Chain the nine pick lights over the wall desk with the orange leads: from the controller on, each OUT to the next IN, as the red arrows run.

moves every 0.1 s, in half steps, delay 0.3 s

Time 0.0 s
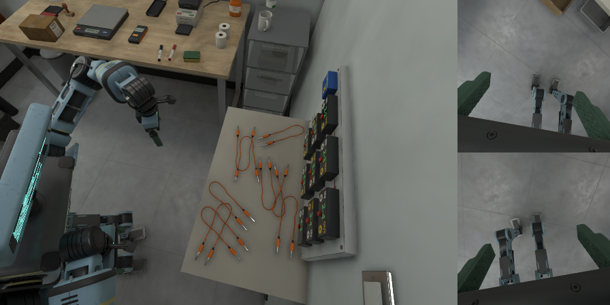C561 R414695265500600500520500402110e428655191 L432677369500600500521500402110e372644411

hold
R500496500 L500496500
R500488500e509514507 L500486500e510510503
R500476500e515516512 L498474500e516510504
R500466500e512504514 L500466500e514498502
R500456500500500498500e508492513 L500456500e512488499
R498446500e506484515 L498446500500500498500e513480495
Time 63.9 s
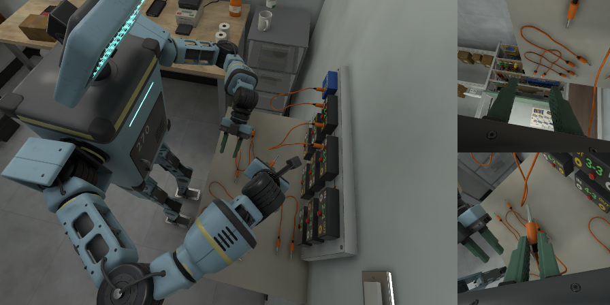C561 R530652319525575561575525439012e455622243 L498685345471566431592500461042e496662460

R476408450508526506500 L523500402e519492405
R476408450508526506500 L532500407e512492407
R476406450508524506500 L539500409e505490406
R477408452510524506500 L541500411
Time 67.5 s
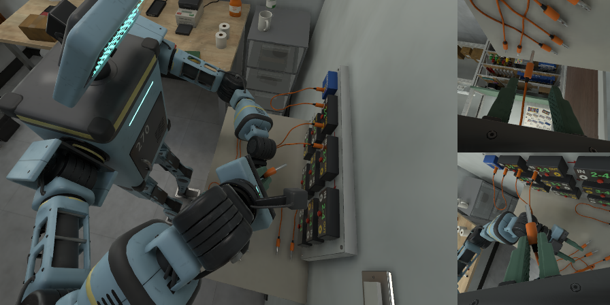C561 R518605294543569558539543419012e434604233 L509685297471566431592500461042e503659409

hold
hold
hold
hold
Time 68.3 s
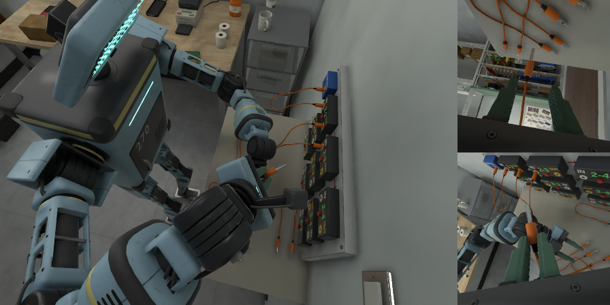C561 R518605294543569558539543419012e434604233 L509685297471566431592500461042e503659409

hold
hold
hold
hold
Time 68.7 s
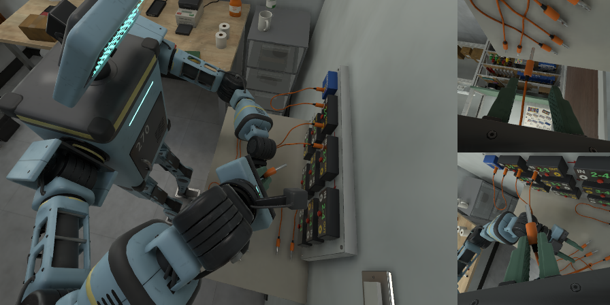C561 R518605294543569558539543419012e434604233 L509685297471566431592500461042e503659409

hold
L483520481500500498500
L469540462
L467546454500500498500
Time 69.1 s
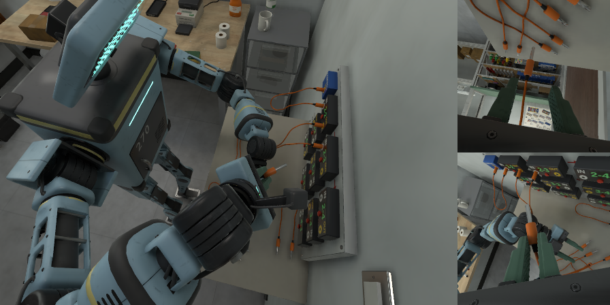C561 R518605294543569558539543419012e434604233 L509685297471566431592500461042e503659409

L478540458
L487530468
L491522479
L495510489
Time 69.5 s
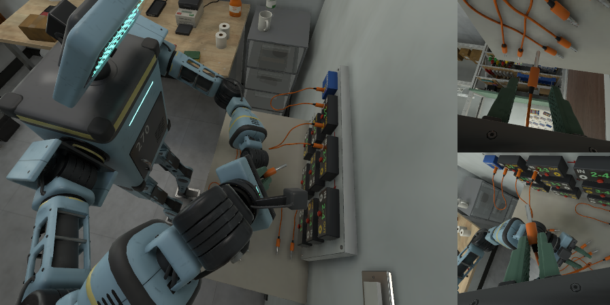C561 R518605294543569558539543419012e434604233 L503693289472566430592499461042e499663402

hold
hold
L500500502500500500460
L500500502500500500460
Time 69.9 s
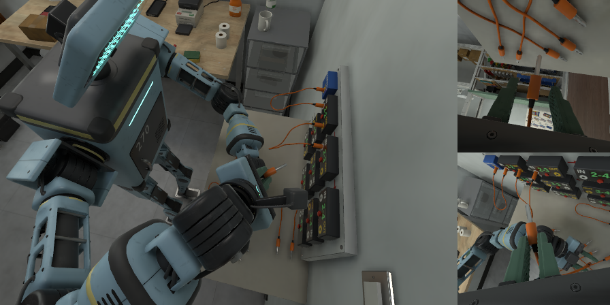C561 R518605294543569558539543419012e434604233 L502696286472566430592499461042e498664399

L500500500500500500467
hold
hold
hold
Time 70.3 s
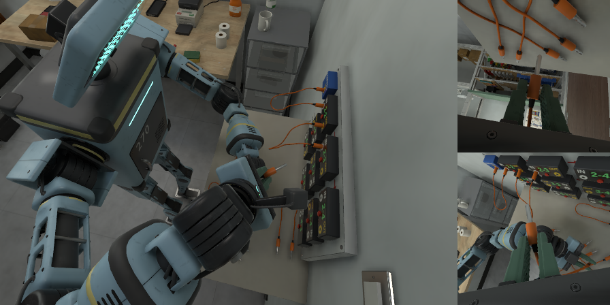C561 R518605294543569558539543419012e434604233 L502696286472566430592499461013e498664399

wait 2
R504514499505506503500 L513482513503506485500
R510528498512514506500 L525464527505512470500e527458520
R514532497513516505500 L530458532506512466500e530450524
R514534497513516505500 L528460533506514466500
R511532495513516503500 L528456533506514466500
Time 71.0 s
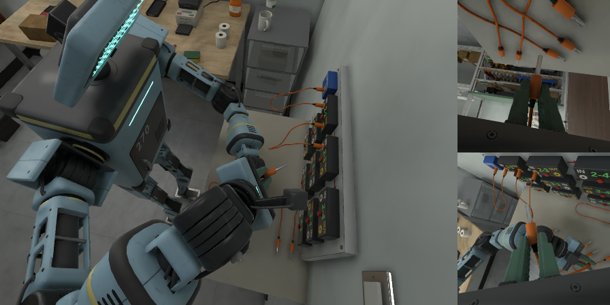C561 R519606294543569558538545419012e434605233 L503695287473567431591495460013e499663399

R511534495511518504500 L528458533506514466500
R512534497513518503500 L528458531506514466500
R512532499513516503500 L529456530506514466500
R512532497513516503500e486512491 L528458531505514466500
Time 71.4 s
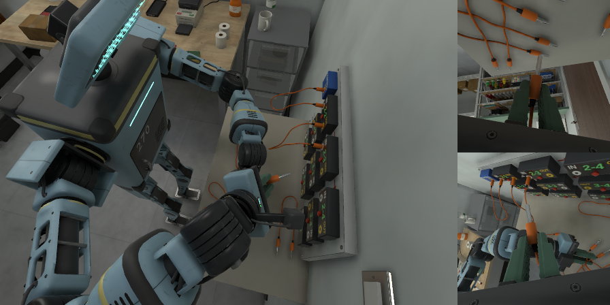C561 R521613293548565559526554420012e432609230 L509686294486576437583474450013e504652405

R512532499513516503500e484508491 L528458533505514466500
R510532500513516501500e488514492 L528458533506514466500
R510534500513516501500e490518492 L530458532506514466500
R510536500515518501500e488516492 L529458530506514466500
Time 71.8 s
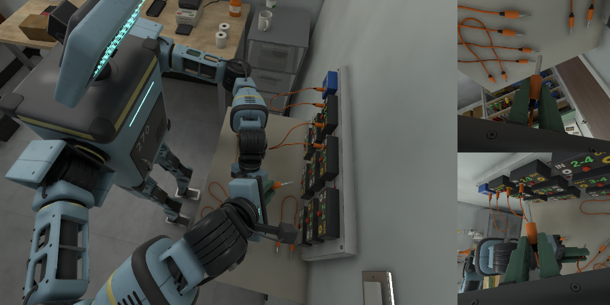C561 R524620292554560558514562423012e430613228 L515676301500580440568456441013e507644410

R511534502515518501500 L528460531507512468500
R509530504514516499500 L528456533506512466500
R509536504513516501500 L528460533506514466500
R509534504512518499500 L528458533505514466500e503464532
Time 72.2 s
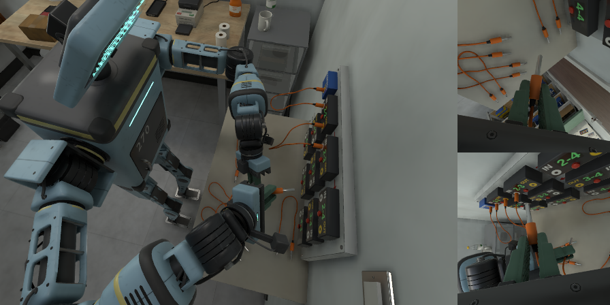C561 R526628292561555557504570429012e427616226 L521667308515581443548444432013e509635415

R510534506514518499500 L528456531505514466500
R509536512514516499500 L528458531506514466500
R512536518512516497500 L528458531506514466500
R520536524510512498500 L530458532506514466500
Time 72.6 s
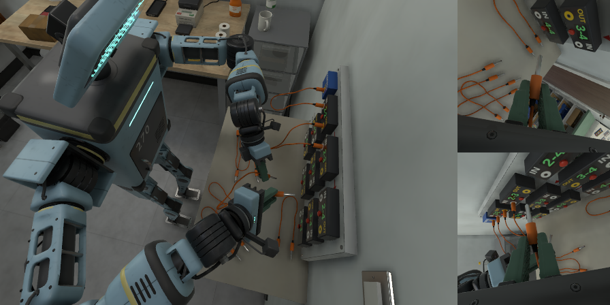C561 R529636293569549553494578437012e425619225 L528657316533576444522437426013e510626424

R528536531508508498500e534502513 L531462530505512466500
R529530530506506499500 L538482512505512468500
R528522524 L543504492504510472500
R525518521 L537526475502506483500e502512481
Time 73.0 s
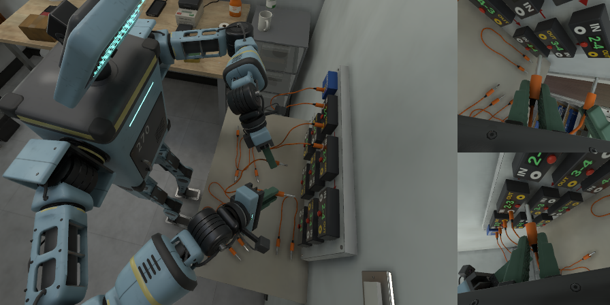C561 R532644298575543550489583445012e429621226 L534648322546568443497438422013e509621431

R523516519 L527538467
R513510511 L515526478
hold
L500498500
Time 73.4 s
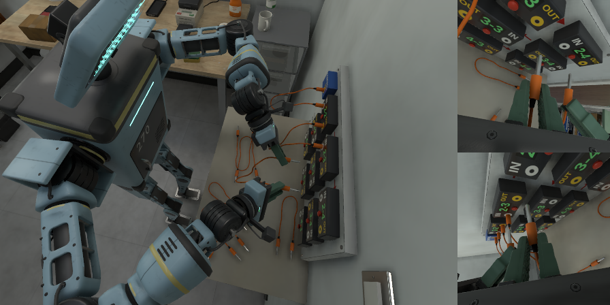C561 R538649303576542549489584446012e437622230 L543650320553562442482441421013e510623428

hold
hold
hold
R527512485500502502500 L531510503500502500500
